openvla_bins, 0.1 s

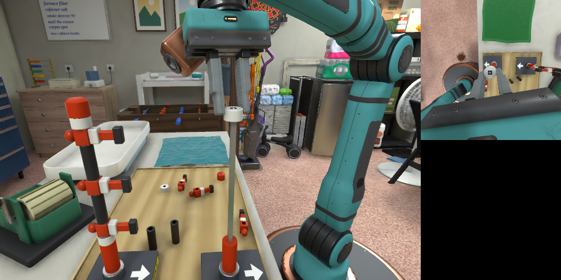R 29 -48 309, 9 100 4, -97 10 -24, 25. Camera 417, -1 -94 -35

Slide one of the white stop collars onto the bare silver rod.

128 130 129 128 128 128 41
